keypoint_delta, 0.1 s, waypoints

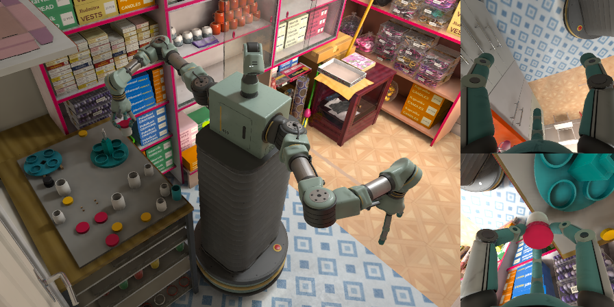R -478 1153 1362, 0 100 0, -93 0 37, 43, tips 0 -28 145, 27 15 146, -25 14 145. L 533 1026 728, 0 100 0, -76 0 66, 142, tips 0 82 147, 71 -41 147, -71 -41 147. Base. Camera 1270, 2 70 71, 100 -3 0

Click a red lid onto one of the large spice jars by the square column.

R523484441488500506514500494t500528486i463477475m536480476 L500500500500500501500500501 B500500500
